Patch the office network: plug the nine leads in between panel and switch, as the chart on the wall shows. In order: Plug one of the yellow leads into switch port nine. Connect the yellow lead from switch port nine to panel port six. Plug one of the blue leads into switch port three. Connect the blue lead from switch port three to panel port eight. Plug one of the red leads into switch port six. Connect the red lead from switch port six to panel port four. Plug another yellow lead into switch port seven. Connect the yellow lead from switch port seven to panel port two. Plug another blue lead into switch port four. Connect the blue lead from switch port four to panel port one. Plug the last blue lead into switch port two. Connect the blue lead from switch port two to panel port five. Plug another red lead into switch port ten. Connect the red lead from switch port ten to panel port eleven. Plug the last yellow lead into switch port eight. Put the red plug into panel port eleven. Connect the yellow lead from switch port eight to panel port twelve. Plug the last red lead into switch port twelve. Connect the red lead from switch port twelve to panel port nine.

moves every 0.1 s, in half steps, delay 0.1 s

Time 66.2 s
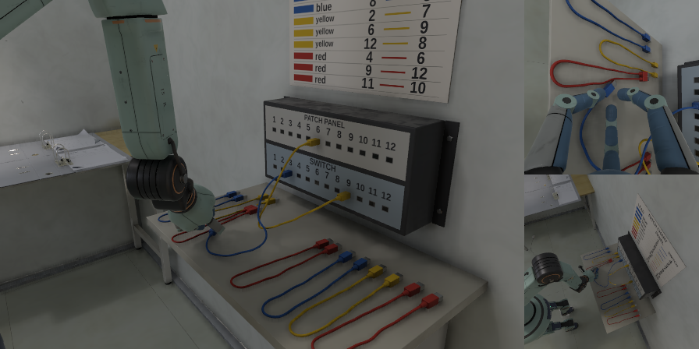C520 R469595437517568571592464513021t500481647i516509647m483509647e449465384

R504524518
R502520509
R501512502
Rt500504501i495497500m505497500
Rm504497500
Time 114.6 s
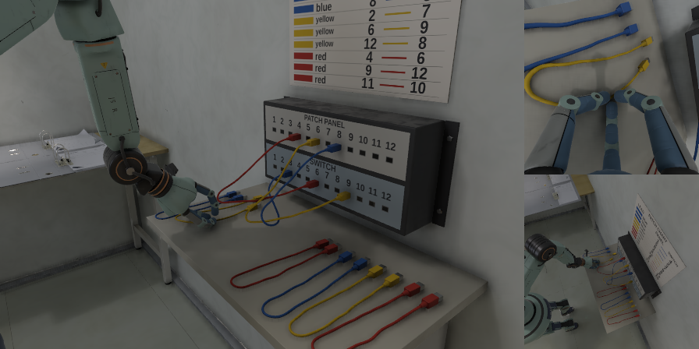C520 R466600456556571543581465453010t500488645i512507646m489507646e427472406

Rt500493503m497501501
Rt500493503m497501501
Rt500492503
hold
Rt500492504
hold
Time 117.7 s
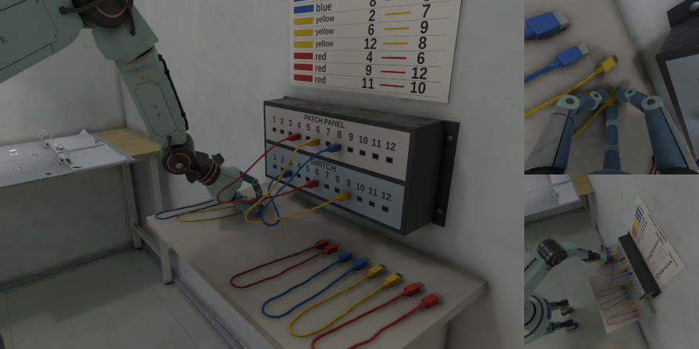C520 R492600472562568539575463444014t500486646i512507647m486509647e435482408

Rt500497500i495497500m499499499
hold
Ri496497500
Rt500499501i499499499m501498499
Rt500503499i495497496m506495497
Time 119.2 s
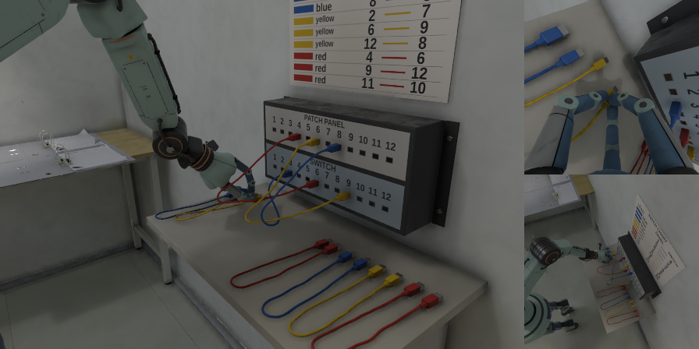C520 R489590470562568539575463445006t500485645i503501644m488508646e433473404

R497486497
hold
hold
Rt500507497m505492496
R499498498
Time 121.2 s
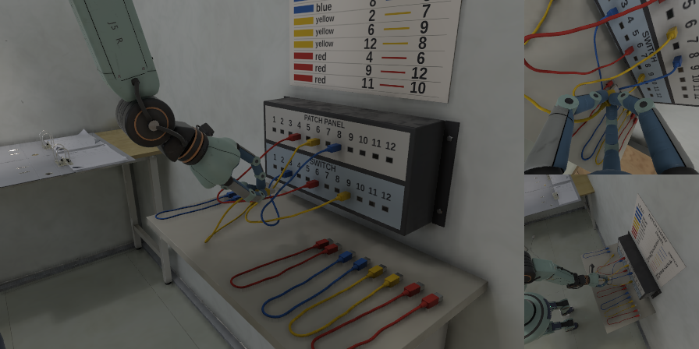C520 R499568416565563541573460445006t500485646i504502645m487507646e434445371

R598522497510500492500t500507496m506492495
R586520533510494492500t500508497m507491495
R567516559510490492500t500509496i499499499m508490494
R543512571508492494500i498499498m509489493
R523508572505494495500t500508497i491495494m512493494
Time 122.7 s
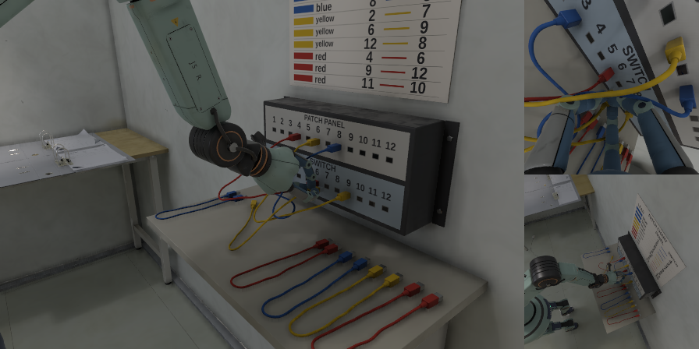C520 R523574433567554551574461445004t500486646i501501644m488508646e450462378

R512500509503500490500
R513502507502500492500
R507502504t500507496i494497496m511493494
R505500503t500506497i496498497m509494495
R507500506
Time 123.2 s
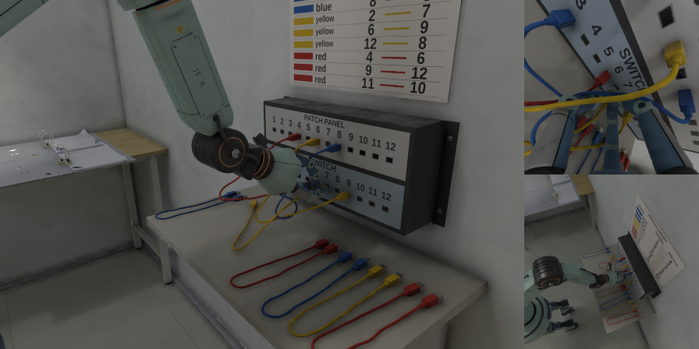C520 R525574435569550552572458444004t500486646i501501644m488508646e451464379

R509500506
R511500507
R510500509t500507497i495497497m510493495
R512500509t500508497i494496497m511492494
Rt500509496i493496496m512492493
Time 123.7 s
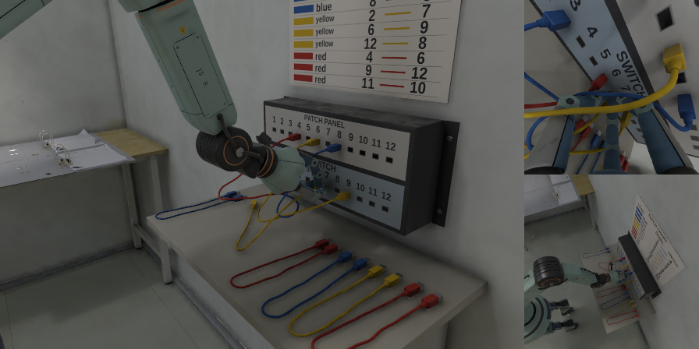C520 R527574436570550552572458444004t500486646i501501643m488508646e452465380

hold
Rm513492493
hold
Rm512492493
R503502503t500506497i499499498m509494495
R498504499501500498500t500500499i508505501m502498498
R488506491504500493500t500496500i515508503m497501500
R479510484507500489500i516509504m496501501
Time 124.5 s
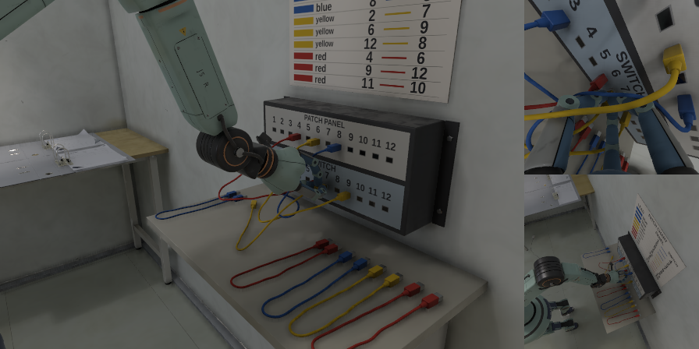C520 R527574436570548552571457444006t500485646i503502643m488509646e452465380

R483506487506500493500t500496501i514508504m496500501
R493502496i510506502
Rt500497501i507505501m499500500
Rt500504500i498499500m505497499
Rt500505500i496498500
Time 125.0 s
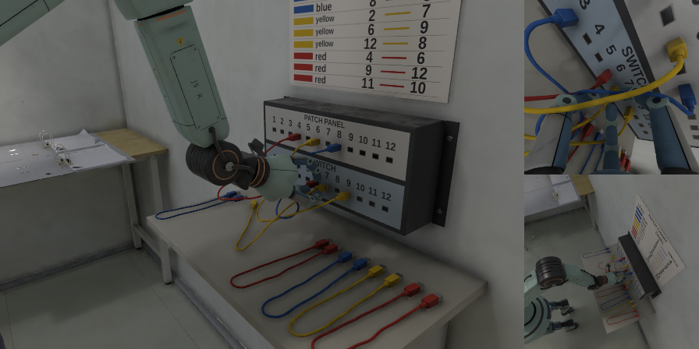C520 R524575434572544554569457443023t500482647i519511647m484509647e453466380

Rt500505500i495497500
Rt500505500i495497499m504498500
Rt500505500i495497499m504498500
Rt500505500i495497500
Rt500501500i496497500m500501500
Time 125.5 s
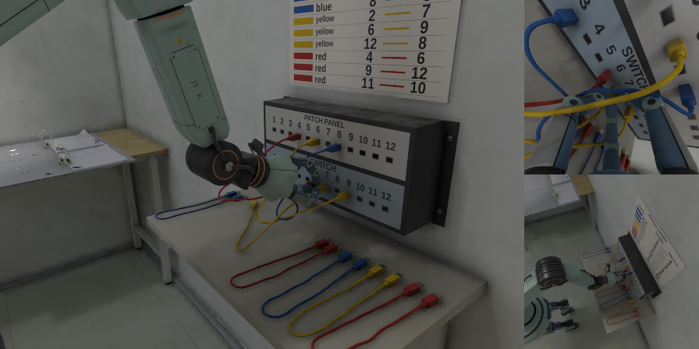C520 R524575434572544554569456443008t500489647i512507646m490506647e453466380

Rt500499499i496497500
Ri495497500m499500500
Ri495497500
Ri495497500
Ri495497500
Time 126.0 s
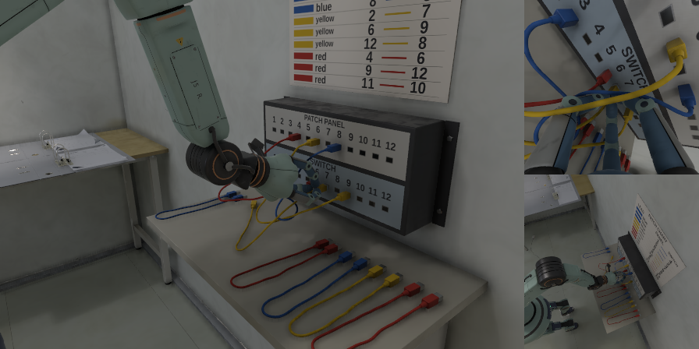C520 R524575434572544554569456443005t500488646i506503647m489506647e453466380

Ri495497499
Rt500505498i492496495m508495496
Rt500506498m509495496
R505500503i493496495
R511498507t500505498i492496495m508496496
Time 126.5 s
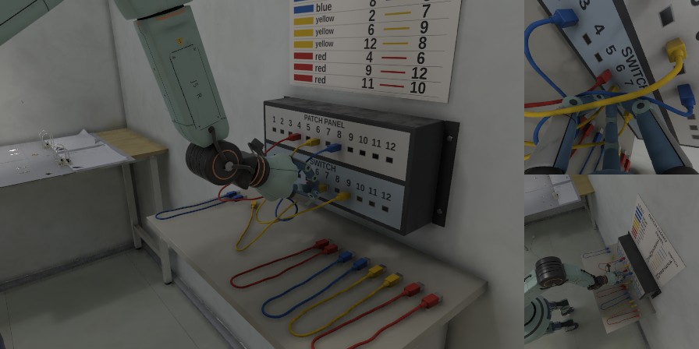C520 R524575434572544554569456443000t500490646i503502647m491505646e452466380

R516498510t500499500i497498500m500501500
R519498515t500505498i493496496m507497497
R520498518
R523498516m508496496
R523498514
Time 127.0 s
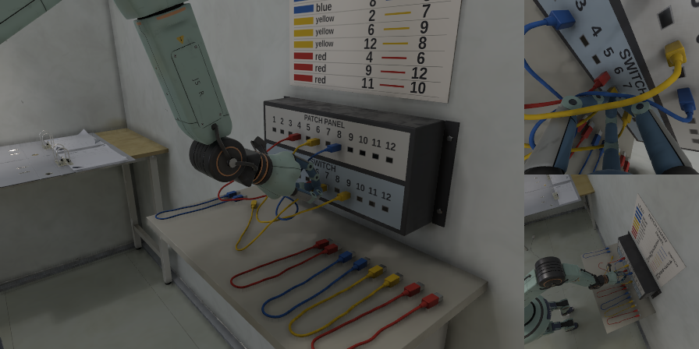C520 R525574435572545554570457443001t500489646i502502646m490505647e453467380

R519500513
R503504505t500503498i499498497m505497497
R495504497t500498500i506503500m500500499
R493504496t500495500i511505500m497502500
Rt500494501i512506501m496502500
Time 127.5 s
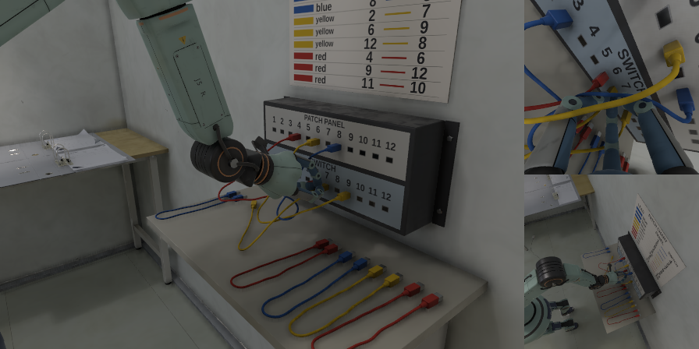C520 R526574435572544554569456443002t500489646i504503646m490506646e453466380

Rt500495501i511506501m496502501
Rt500496501i509505501
Rt500497501
Ri505502501
hold
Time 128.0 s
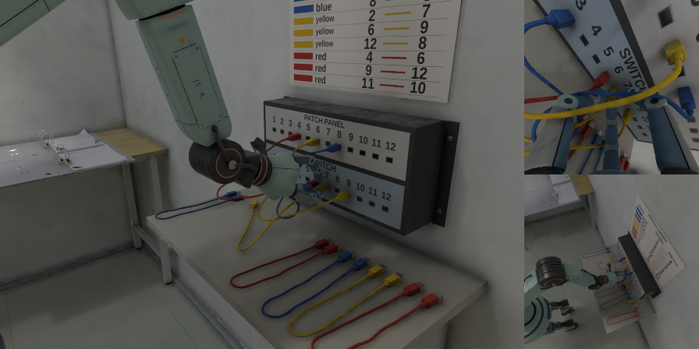C520 R525575435572544554569456443018t500483647i516509646m486508647e453467380

R495496497t500495501i505503501m497502500
R481488487i504503500
R465480474t500495500
R449474464i501501500
R442470460t500489499i509505500m491505500
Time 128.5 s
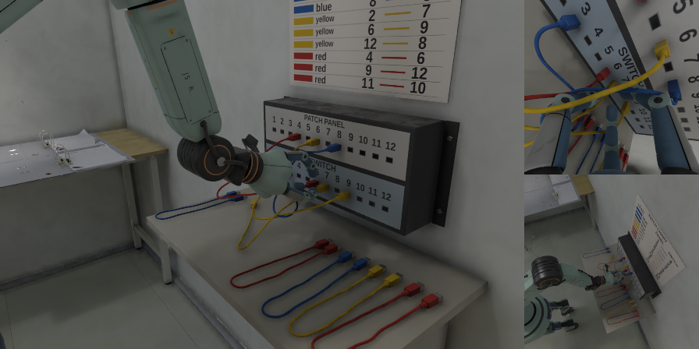C520 R520571431572544554569457443026t500479647i520512647m484510647e451463379

R440470460t500488499i506503500
R444474461i504502500
R446478461t500497500
R451480465t500501501
R463484474t500503501
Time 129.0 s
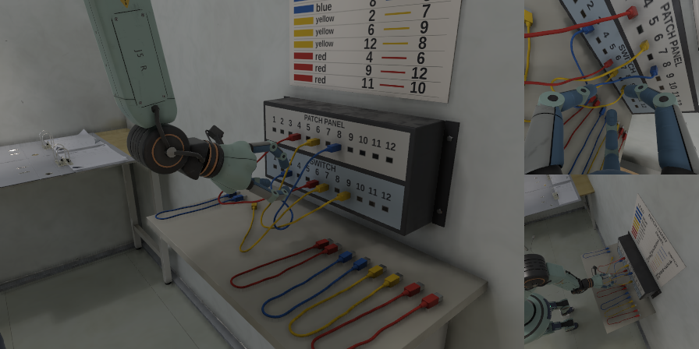C520 R504564420572544554569456443044t500467646i525515647m475514647e443453373

R477490484t500503500
R489496493
hold
hold
hold
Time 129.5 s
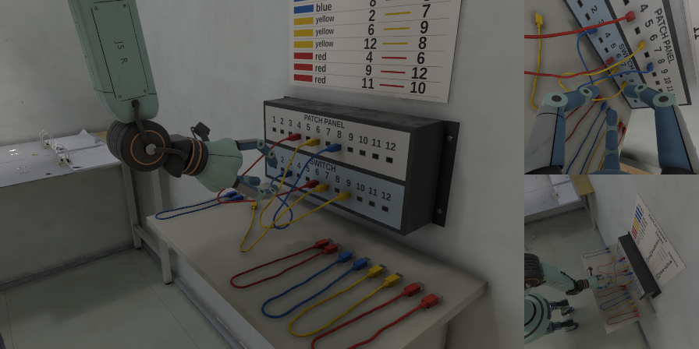C520 R500562417572544554569456443042t500471646i525515647m475515647e440449371

hold
hold
hold
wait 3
R499500504t500501500i499499500m501499500
R489500520499494502500t500505500i495497500m504497500
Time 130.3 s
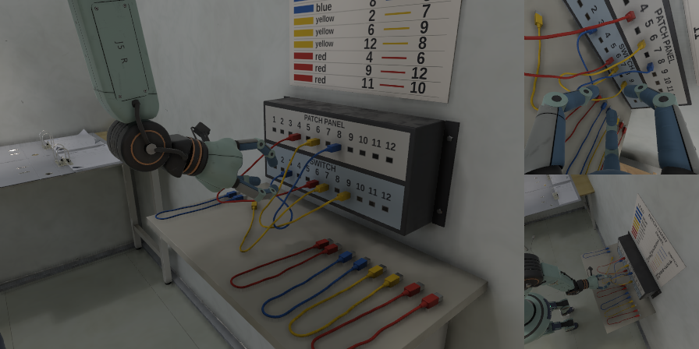C520 R500562417572544554569456443042t500471646i525515647m475515647e440449371

R477500541499486504500
R465498563498480506500t500505500i495497500m505497500
R458498580498476508500t500505500i495497500m505498500
R454498589496472507500t500501500i499499500m501500500
R453498591496470507500t500507498i490495496m510495496
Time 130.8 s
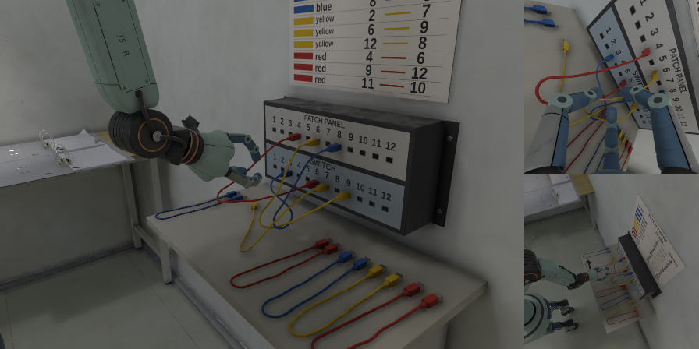C520 R491562432560548564580459455028t500478646i519511647m481511647e436448374

R455502592497472505500t500501500i499499500m501499500
R463508594495474505500t500507498i491495496m509495496
R480524592493476504500t500498501i502501501m498501501
R498540586491480504500t500499501i503502501m498501501
R516566564486484505500
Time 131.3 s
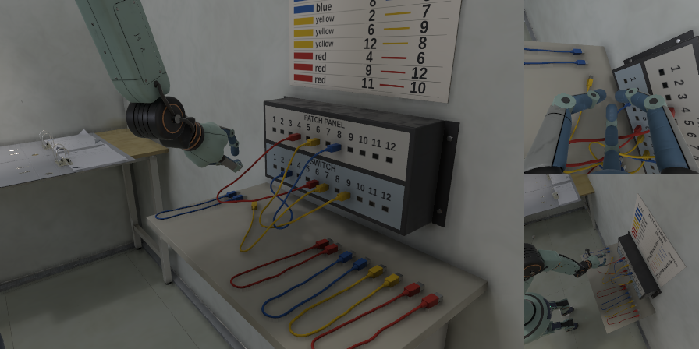C520 R482566458542554573589461478017t500481646i513508645m486508645e433451381

R526584542482488506500
R530588527482494506500
R528580518484496504500
R520562511489496503500
R513542505493498502500
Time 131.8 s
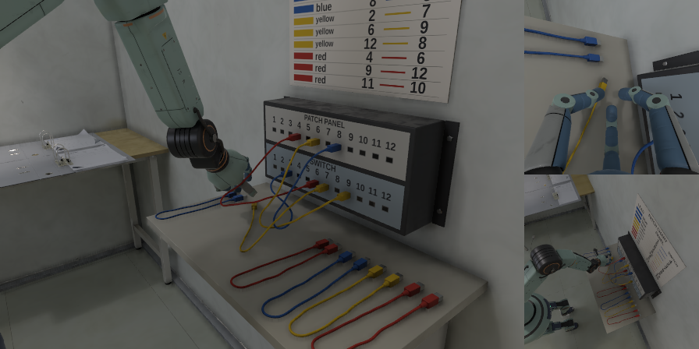C520 R488587467533566567592463491024t500480647i517510646m483510646e442467392

R508520502
R502506501498500499500
hold
hold
R509516515
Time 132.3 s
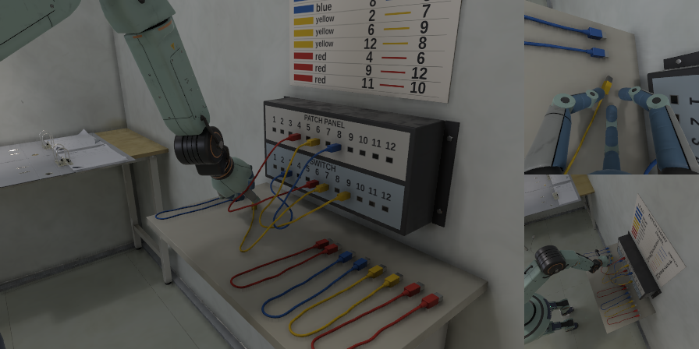C520 R489591468532568565593463493024t500480647i517510646m483510646e444471394

R515530529501502502500
R515534531
R510530523500502500500
R507526514
R502522507
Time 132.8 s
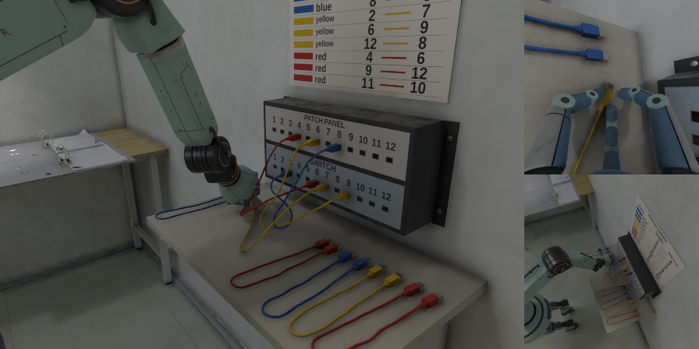C520 R492599474533569565593464491024t500480647i517510646m483510646e446479398

R501512504
hold
Rt500502501i496498500m503498500
hold
Rt500502501
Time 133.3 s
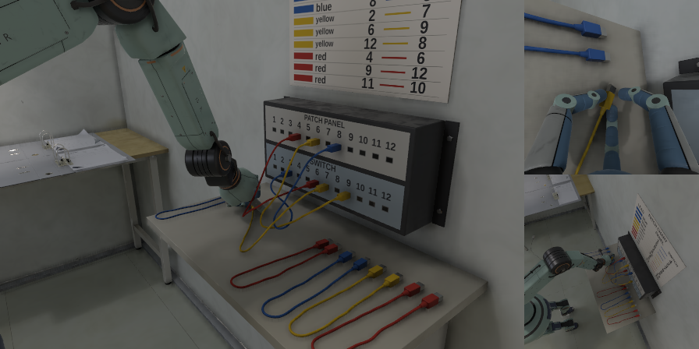C520 R492600475533568565593464491019t500484645i516509646m485510646e446481399

Rt500496501i496498500m498500500
Ri496498500
Ri496498500
Ri496497500
Ri496497500
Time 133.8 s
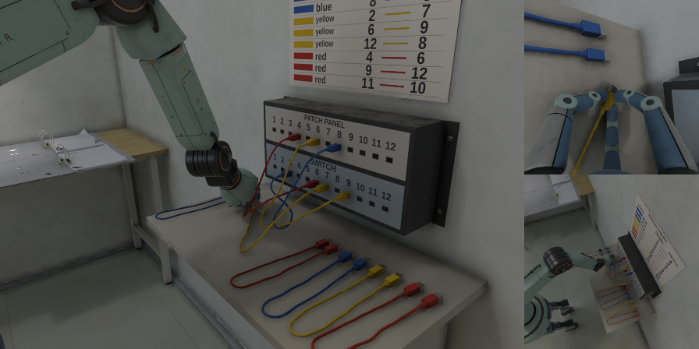C520 R493600475533568565593464491015t500484645i511507646m485510646e447481399

Ri496497500
Ri496498500
Ri496498500
Rt500498501i499499499m499499500
Rt500502500i494497496m504496498
Rt500503499i492496495m506495497
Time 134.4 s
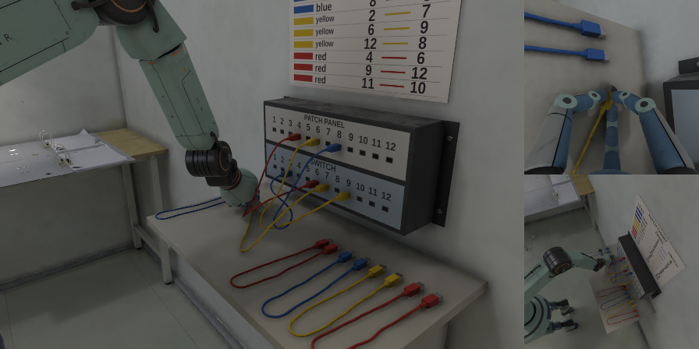C520 R493600475533568565593464491012t500484645i507504647m485510646e447481399

R499502498
R499496498
R497486497t500503499m505496498
R495472497t500504498i493496496m506496497
R493460494t500505498
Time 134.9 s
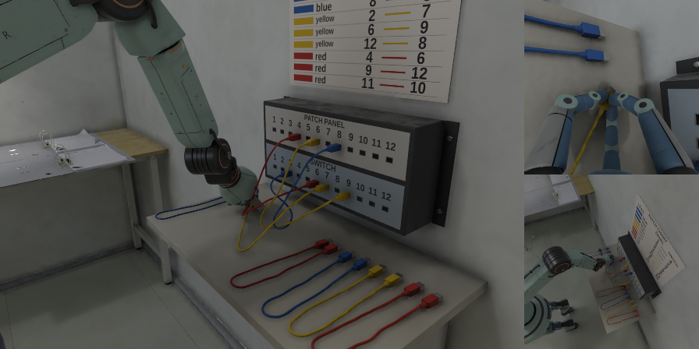C520 R492598474533568565593464491007t500484646i502502644m487508645e446480399

R491454494m506496497
R493460496
R497468497
R499480498
hold
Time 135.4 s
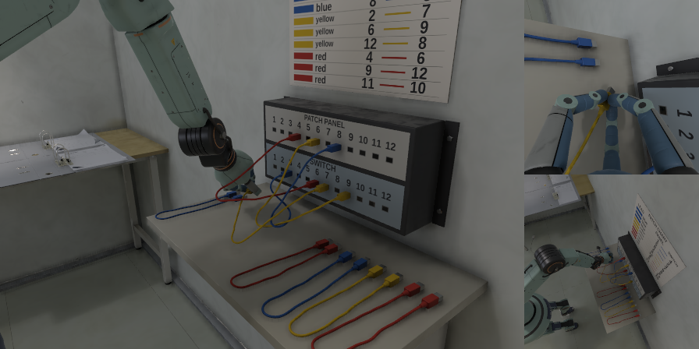C520 R491588473533568565593464491006t500484645i502501644m487508645e443471395

R500498500
hold
hold
hold
hold
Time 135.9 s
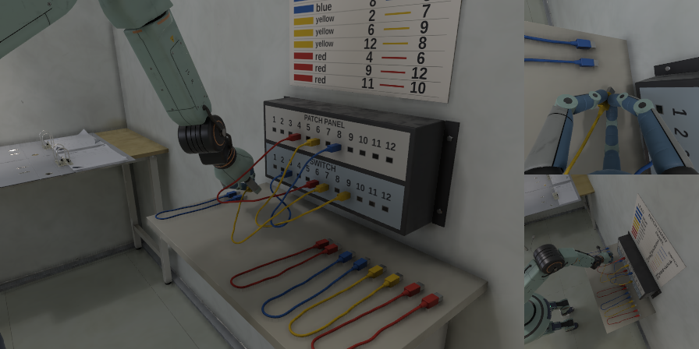C520 R491587473533568565593464491006t500484645i502501644m487508645e442470395

hold
hold
hold
hold
hold
R500484494504508499500
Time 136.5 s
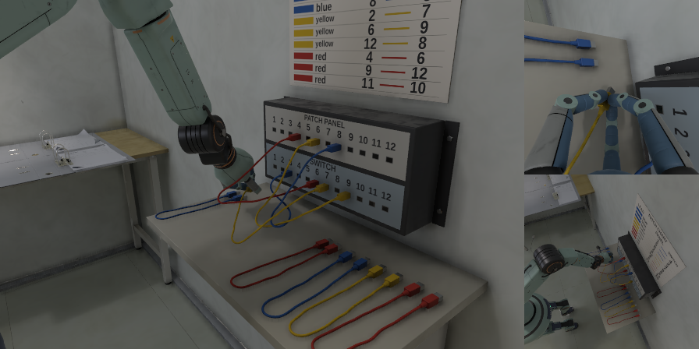C520 R491587473533568565593464491006t500484645i502501644m487508645e443470395

R502466486509516498500
R503450480510522494500
R504438476510528492500
R502432476510532492500
R502430476511532490500t500506497i494496496m507495496
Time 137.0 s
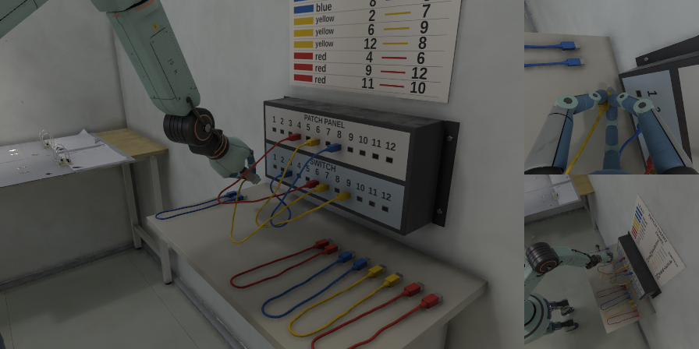C520 R492577469545562564589462474006t500484645i502501644m487508645e438463392

R505430474509534490500t500507497i493495495m508495496
R505432472505534489500t500508497i492495495m509494496
R507432475505536489500
R511436482504534491500i493496495
R524450496502528494500m509494495
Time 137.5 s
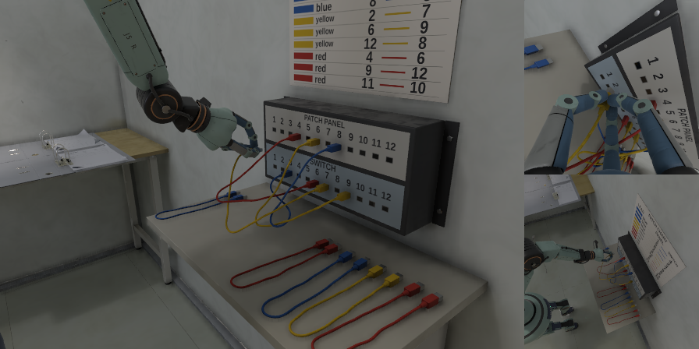C520 R494558462569553550572457446004t500485646i501501644m488508645e428452387

R536470512501520498500t500508496
R538488520501512498500t500505498i497498498m505496497
R532498521
R517502513
R505500503t500505497
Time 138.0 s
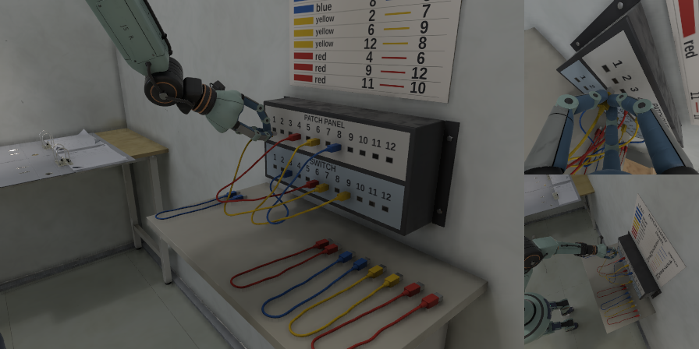C520 R502550464577550539561456435005t500485646i501501644m487508645e427453389

R500500500
hold
hold
R507500506
R512500511500498500500
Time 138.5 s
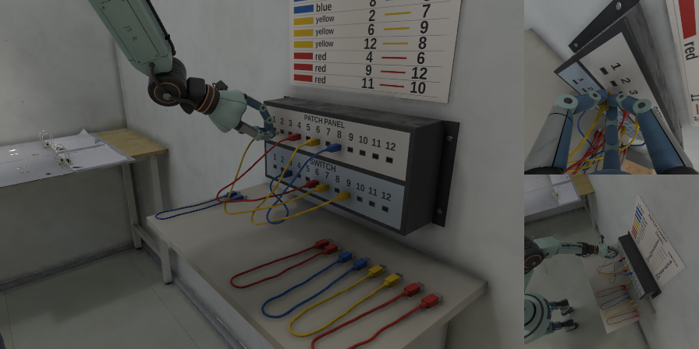C520 R503550465577550539561456435005t500484646i501501644m487508645e427453389

R512500509
R509498506
R505498503i497499499
R505500503
R507500506
